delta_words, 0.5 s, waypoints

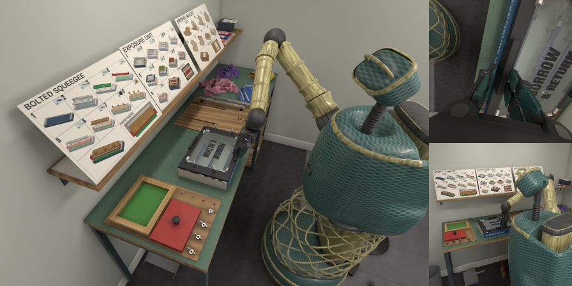R 145 841 860, -24 97 9, -91 -26 33, 26. Camera 937, 1 68 74, 100 -2 0

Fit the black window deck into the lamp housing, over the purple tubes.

R up 23 near 1 tipleft 1
